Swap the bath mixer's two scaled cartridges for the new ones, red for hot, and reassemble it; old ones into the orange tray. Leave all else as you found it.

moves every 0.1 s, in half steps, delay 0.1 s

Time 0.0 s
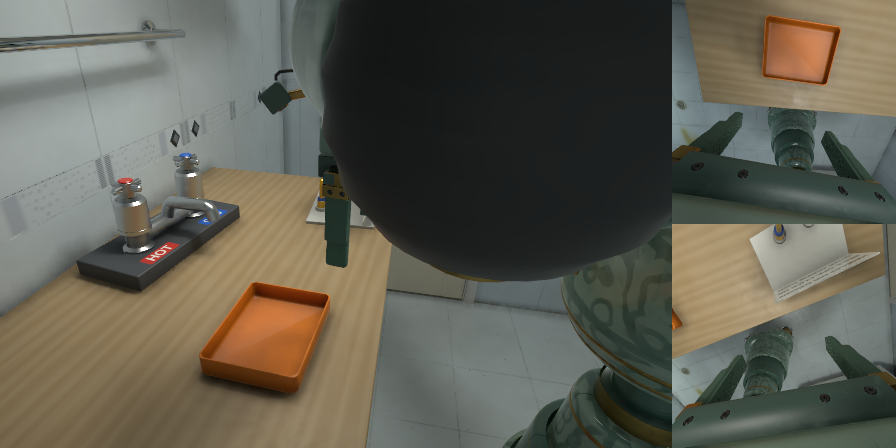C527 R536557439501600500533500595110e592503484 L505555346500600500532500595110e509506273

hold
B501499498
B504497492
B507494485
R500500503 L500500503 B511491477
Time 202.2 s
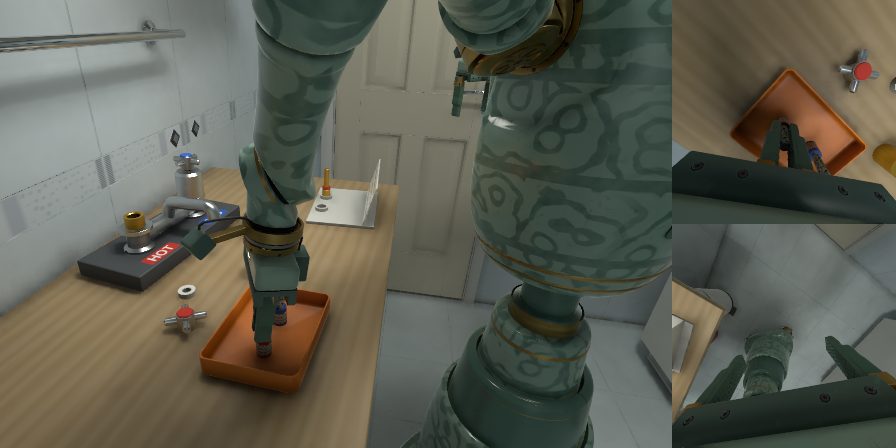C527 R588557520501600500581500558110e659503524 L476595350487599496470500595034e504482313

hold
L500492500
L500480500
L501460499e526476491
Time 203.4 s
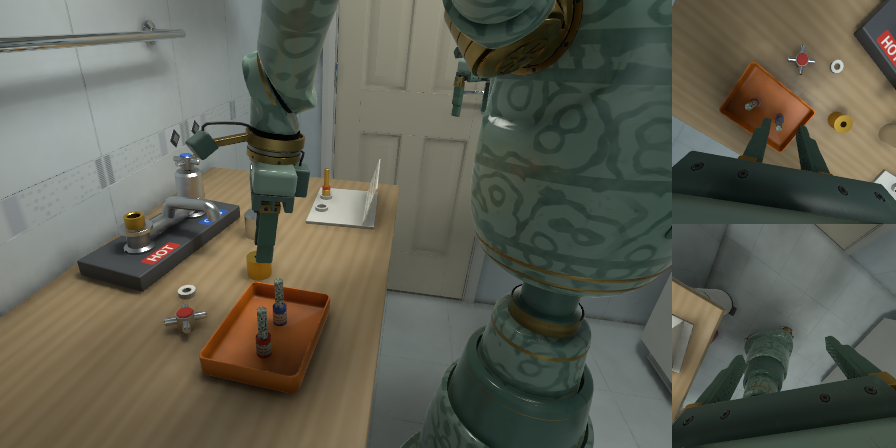C527 R588557520501600500581500558110e660503524 L475572371487599498482500598036e500477317

L500494609503520500500
L500496609503520500500
L502500606500520500500
L505502606500520500500
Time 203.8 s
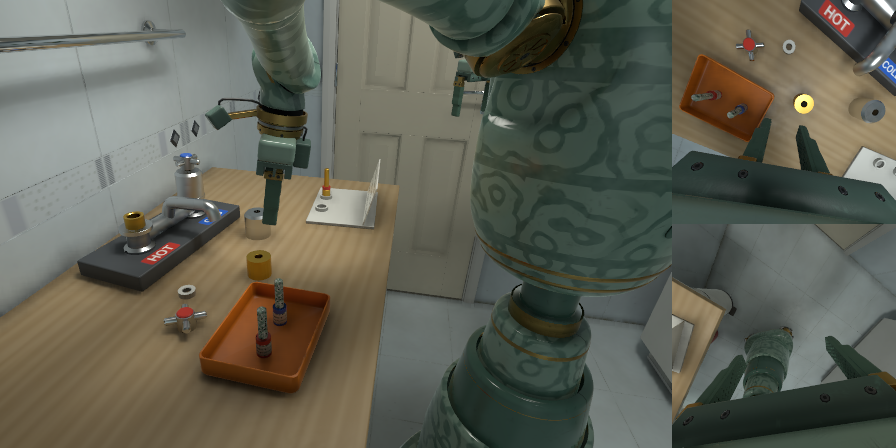C527 R588557520501600500581500558110e659503524 L475571391487599500495499600036e488487325

L508504606501520501500
L511504606501520501500
L515504604501520501500
L518506607501520501500e469576601
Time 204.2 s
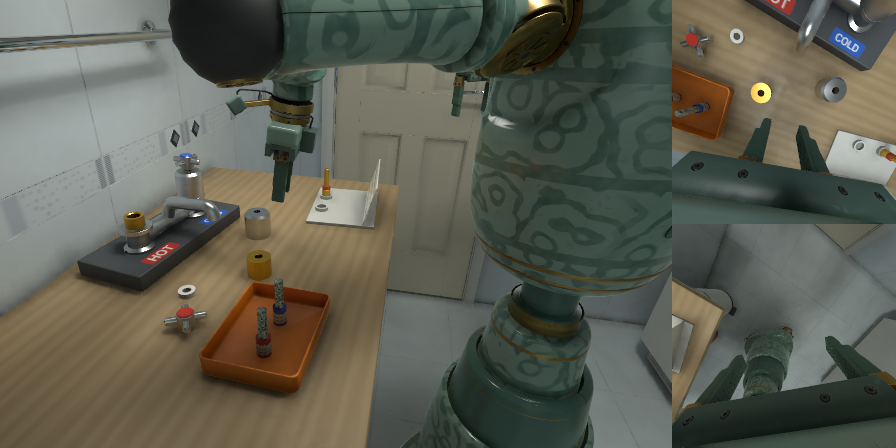C527 R588557520501600500581500558110e659503524 L477572416487599502512500599036e474512346

L521508604500520500500
L522508602500520500500
L528510602500520500500
L529510603501520501500
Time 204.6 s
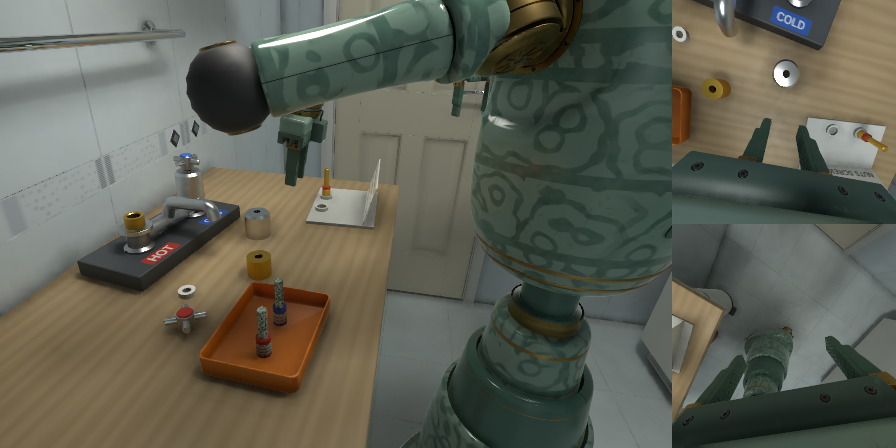C527 R588557520501600500581500558110e659503524 L480573436487599503524500597036e470522363

L530512602501520501500
L532512600501520501500
L535514600501520501500
L534514594503520500500
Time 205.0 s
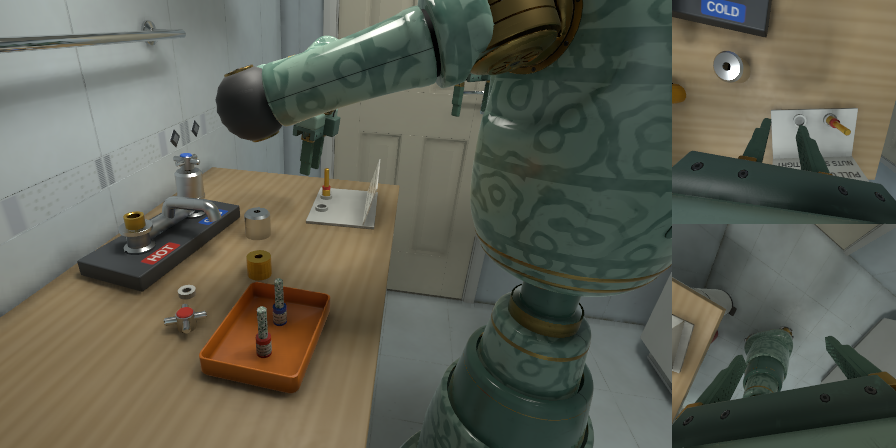C527 R588557520501600500581500558110e659503524 L487576457487599505538500592036e472529385

L532514587503520500500
L526514571501518499500e532522563
L519512551500514500500e527520545
L512510532501508501500
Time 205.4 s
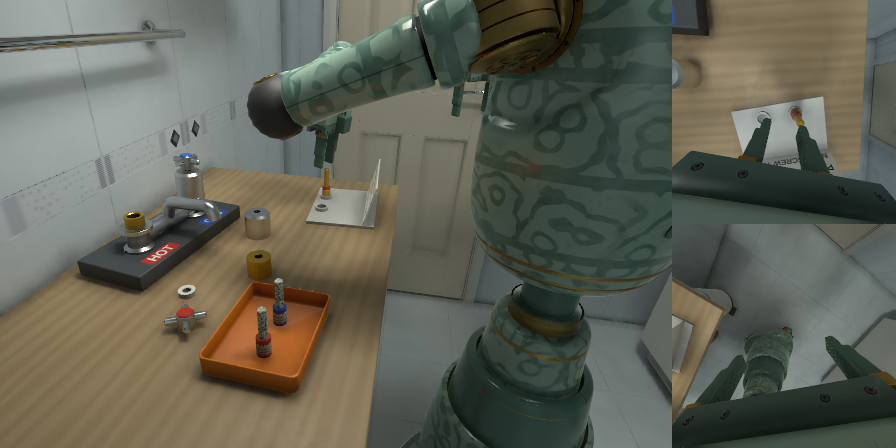C527 R588557520501600500581500558110e659503524 L494579477489599507552500585036e480534405

L507508519
L503504508
hold
hold
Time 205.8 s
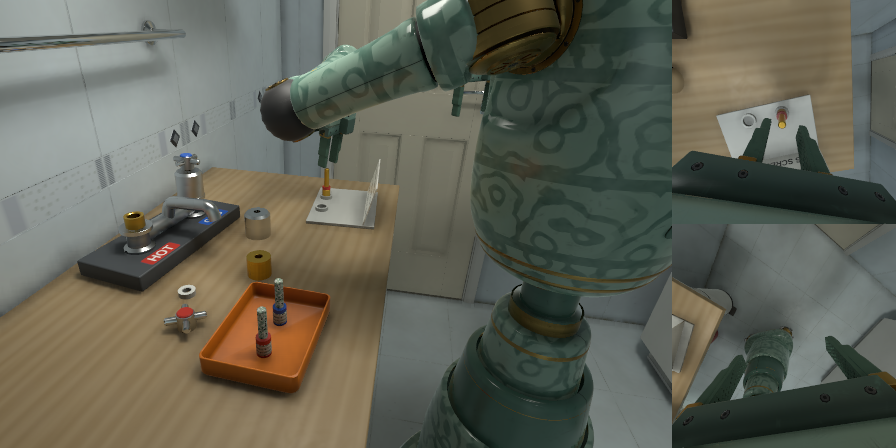C527 R588557520501600500581500558110e659503524 L495580481488599507554500584036e481535408

hold
hold
hold
L499498499
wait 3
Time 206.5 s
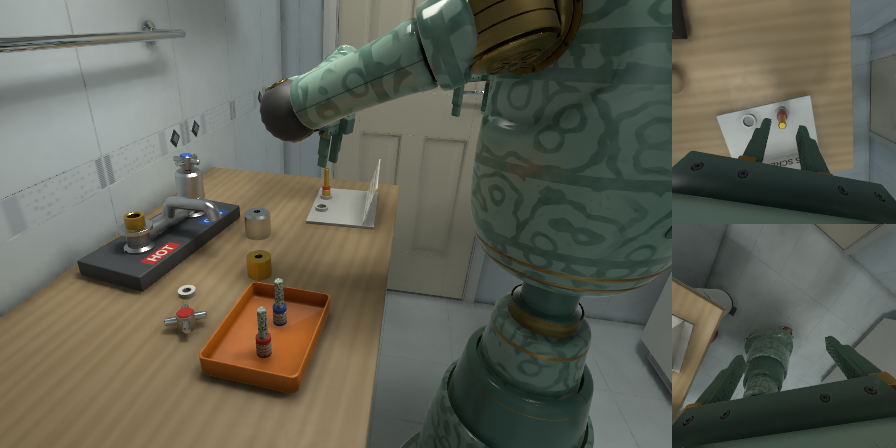C527 R588557520501600500581500558110e660503524 L495580481488599508554500584036e481535407

L499512499
L496526499
L497544497
L499552499
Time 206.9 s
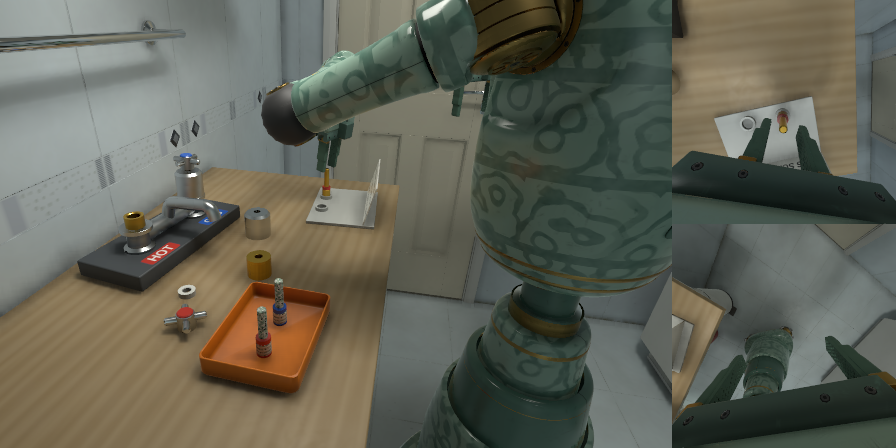C527 R588557520501600500581500558110e660503524 L494584481488599508554500584036e482537407

L501546499
L501532499
L500518500
L500508500
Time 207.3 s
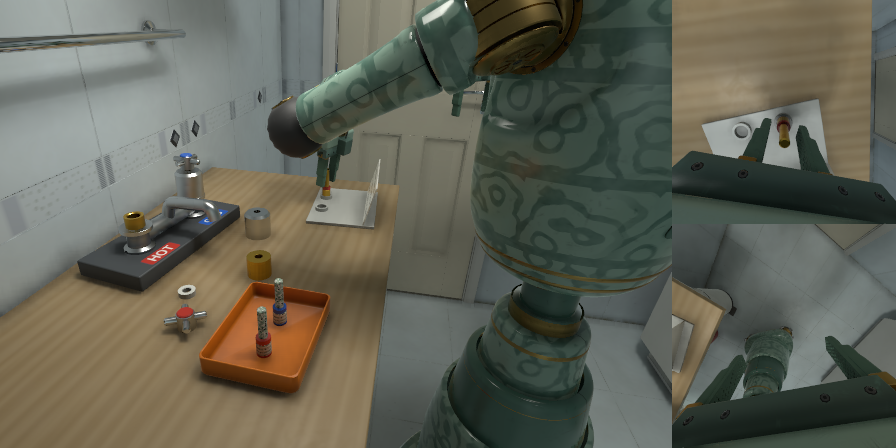C527 R588557520501600500581500558110e660503524 L494593481488599508554500584036e484542406

hold
L501500499
L501500499500502500464
hold
L499498499500500500500
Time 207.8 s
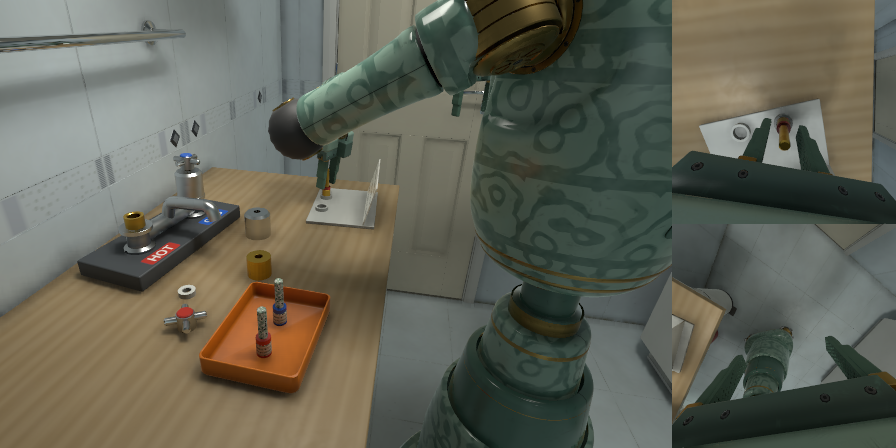C527 R588557520501600500581500558110e660503524 L494593481488599508555500584015e484542406

hold
L500490500
L500476500
L494458492
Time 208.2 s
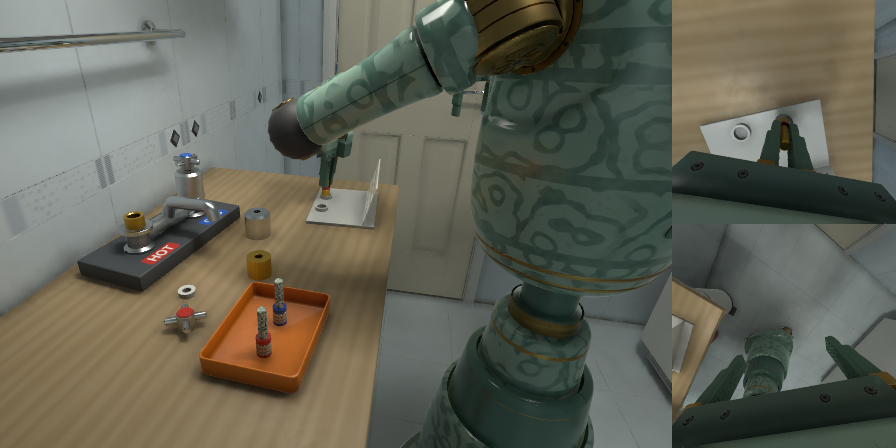C527 R588557520501600499581500558110e660503524 L494593481488599508554500584011e484542406

L480444480500498500500
L462440464
L447446448500496500500
L437452439
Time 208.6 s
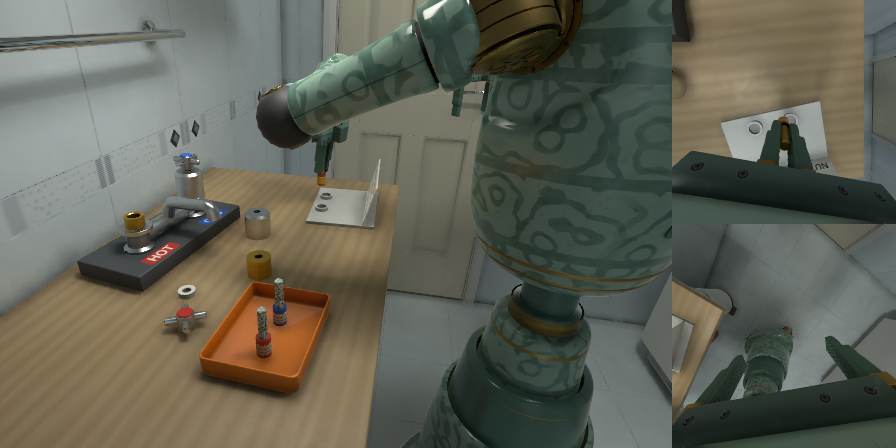C527 R588557520501600499581500558110e660503524 L490583477488599508554500584011e479536402

L432460435499496499500
L429464432499494499500e476476431
L428468431
L429472432500496500500
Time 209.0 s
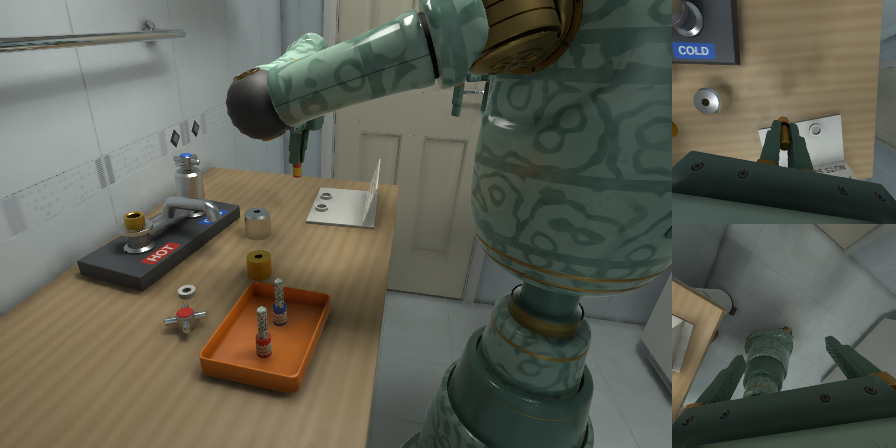C527 R588557520501600499581500558110e660503524 L474573462488599508551499586011e471529384

L429474432500496500500
L428474431500494500500
L428478431
L428480431499496501500
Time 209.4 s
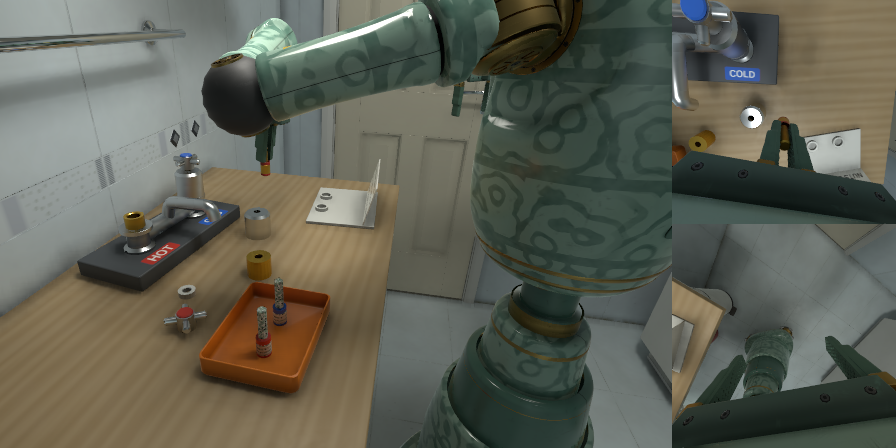C527 R588557520501600499581500558110e660503524 L461568449488599508548499588011e470524373

L428482431499496501500
L428484431500494500500
L426486430
L428488431499496501500
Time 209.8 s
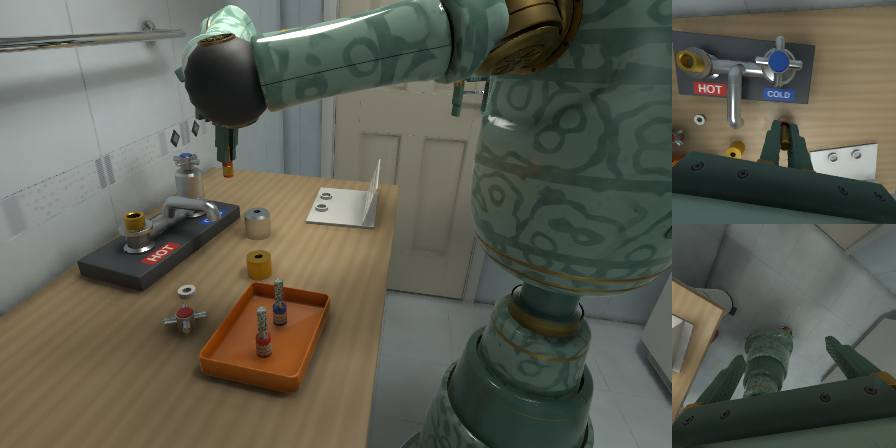C527 R588557520501600499581500558110e660503524 L445565435488599507545499589011e470518360

L426492430499496501500
L426496430500494500500
L426498430500494500500
L429504432
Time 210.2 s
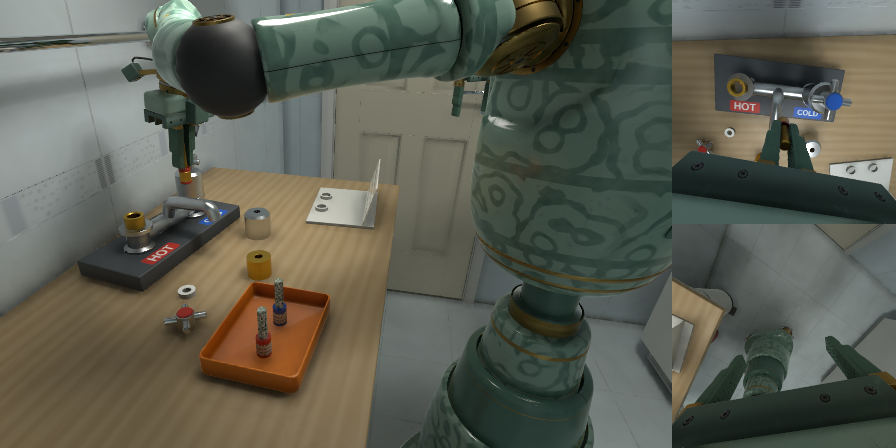C527 R588557520501600499581500558110e660503524 L427563418488599507542498591011e472513351

L437512439499496501500
L452518452
L465522467499496501500
L480522480
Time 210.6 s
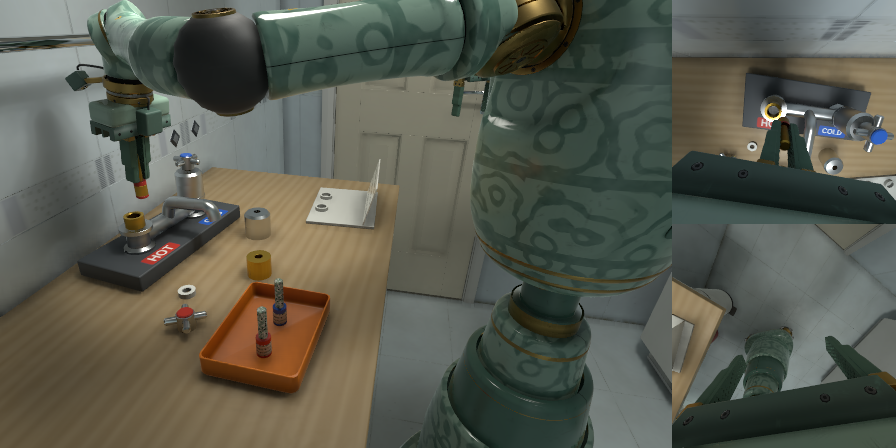C527 R588557520501600500581500558110e660503524 L416566407488599507540499592011e472513350

L494516492
L500510497
L500504500
hold
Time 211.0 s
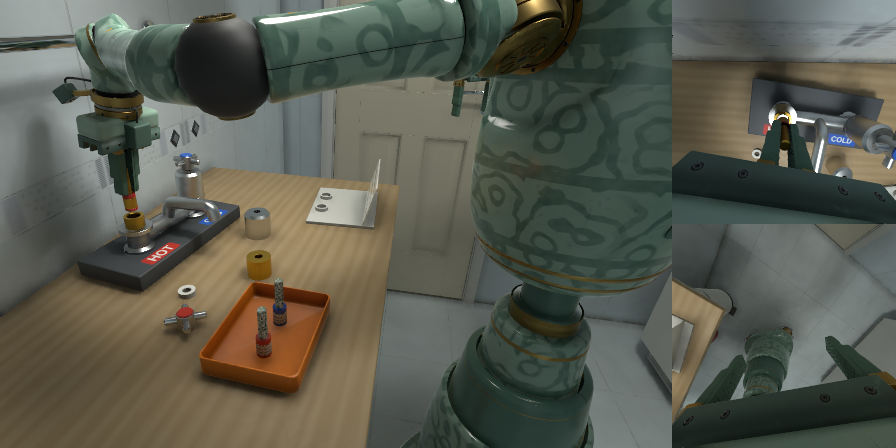C527 R588557520501600500581500558110e660503524 L413570405488599506539499592011e472514350

hold
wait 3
L503500500
hold
hold
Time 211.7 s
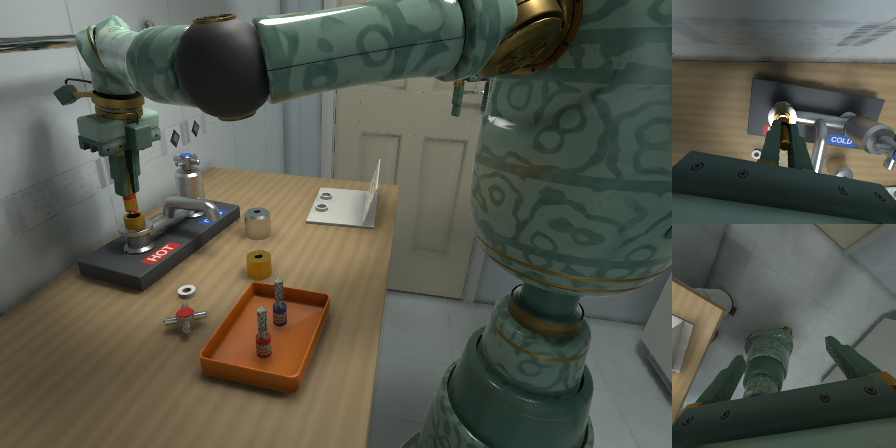C527 R588557520501600500581500558110e659503524 L414570405488599506539499592011e472514350

hold
L501502499
L501508499
L503516500
L503520500
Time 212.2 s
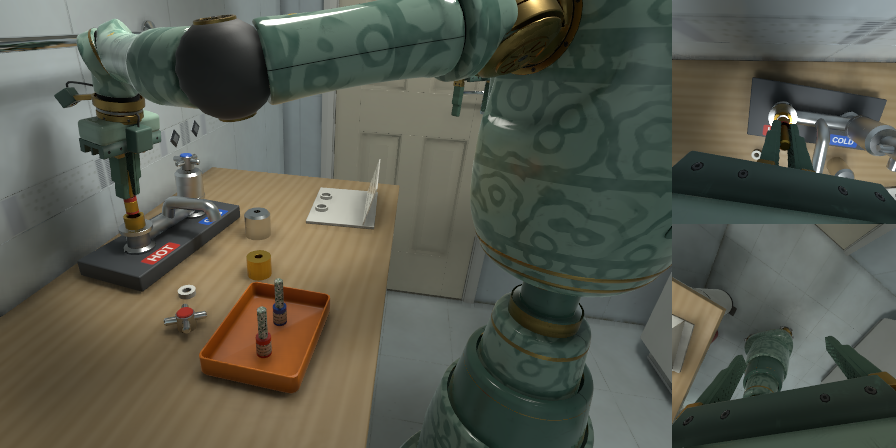C527 R588557520501600500581500558110e659503524 L414572405488599506539499592011e472515350

L501514499
hold
hold
hold
L500514500
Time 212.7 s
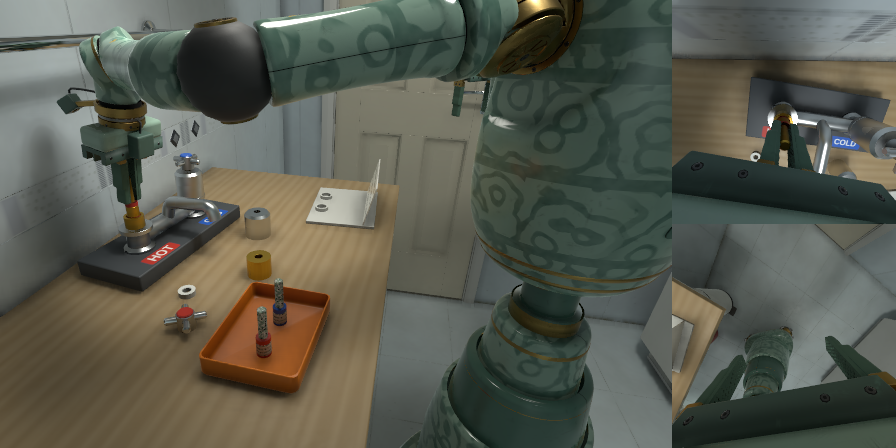C527 R588557520501600500581500558110e660503524 L414573405487599506539499592011e472515350

L500524500
L500530500
L501532499
L501532499
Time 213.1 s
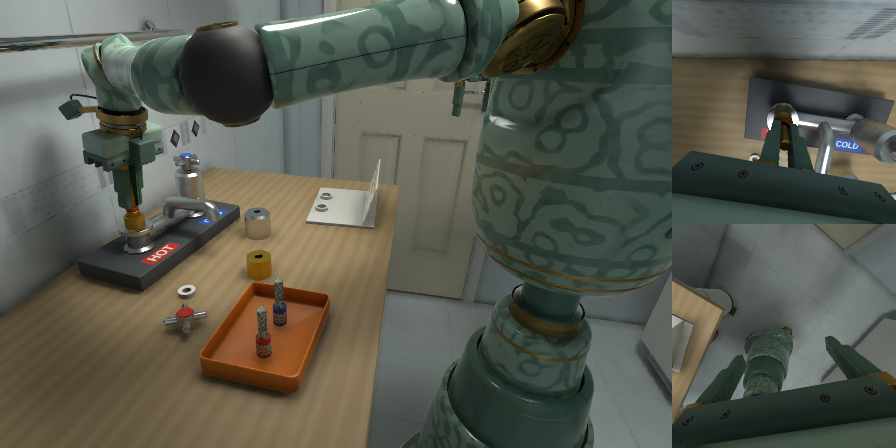C527 R588557520501600500581500558110e659503524 L414576405487599506539499592011e472516350

L500528500
hold
hold
hold
L500510500
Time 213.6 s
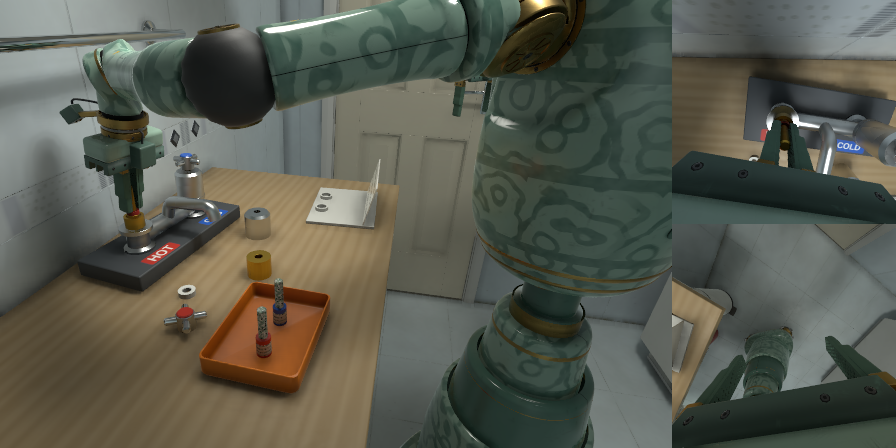C527 R588557520501600500581500558110e659503524 L414577405487599506539499592011e472516351

L500496500
L500494500
hold
L501494499501500501500
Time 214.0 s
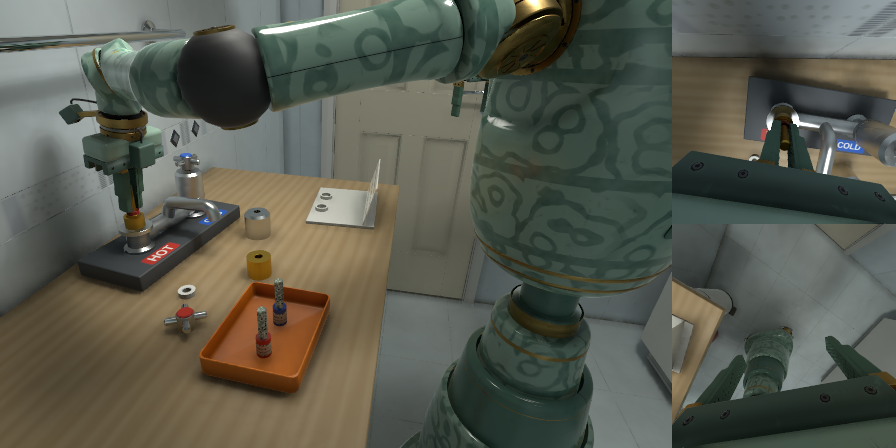C527 R588557520501600500581500558110e659503524 L414577405488599506539500592011e472516351

hold
hold
L501494501500500500525
hold
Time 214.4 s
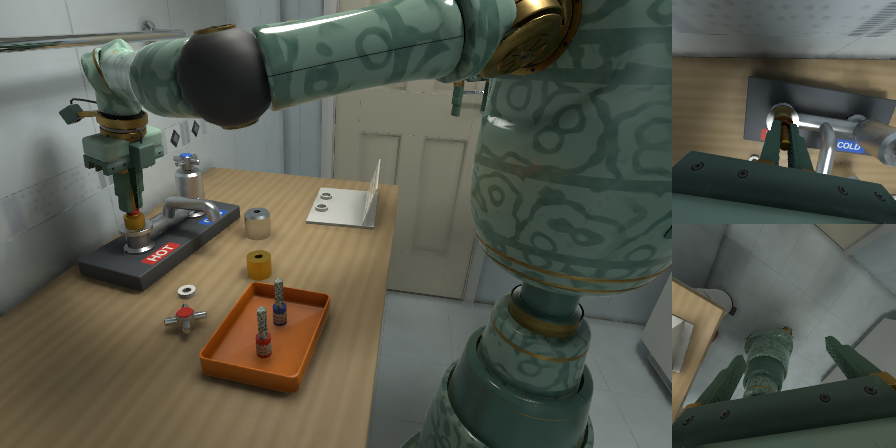C527 R588557520501600500581500558110e660503524 L414577405488599506539499592011e472516350

hold
L501500499
L500500497
L501488499
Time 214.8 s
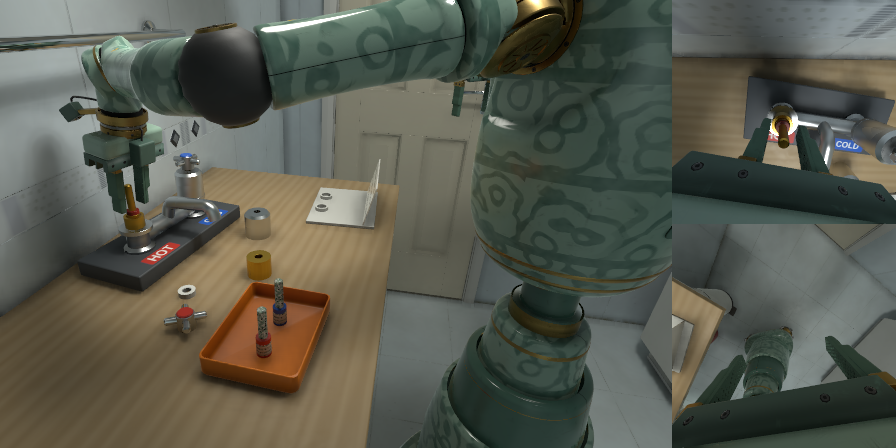C527 R588557520501600500581500558110e660503524 L414576405488599506539499592036e472516351

L501472499
L500450500
L504438498500500500509
L523452483
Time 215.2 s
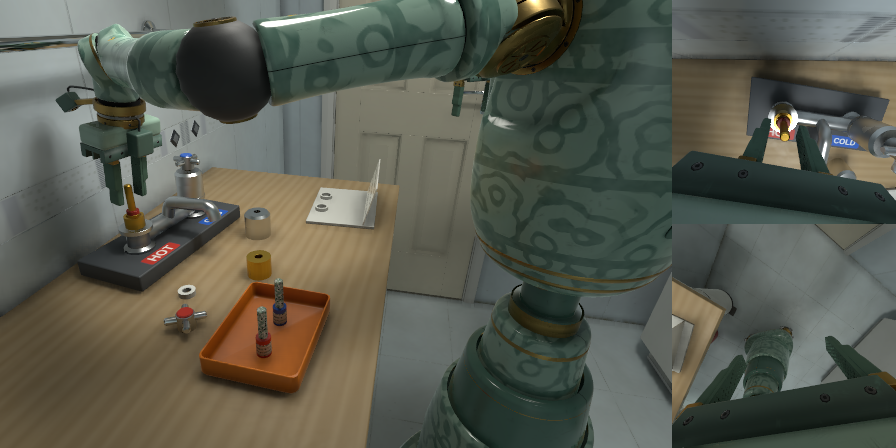C527 R588557520501600500581500558110e659503524 L414569405488599506539499592036e472513349

L542478465500498500500
L552520453
L555552453501496499500
L555572455500496497500
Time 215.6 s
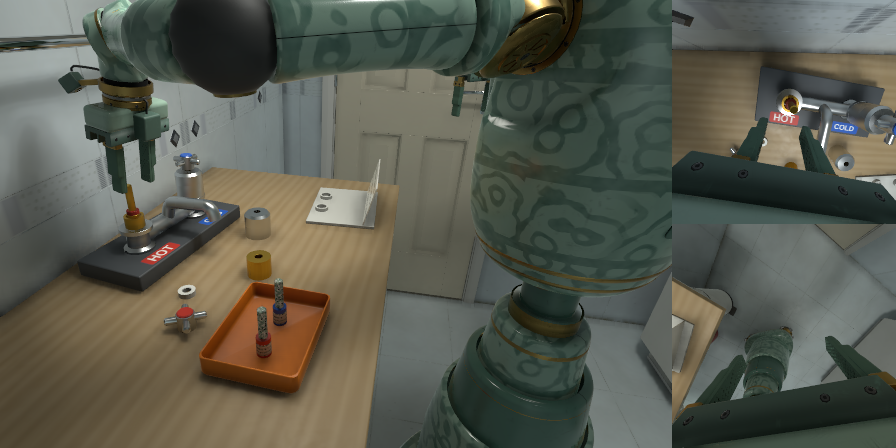C527 R588557520501600500581500558110e659503524 L421566399487599506538499592045e475506341

L554576457500496497500
L550576459
L548576457500498500500
L543572463500496500500
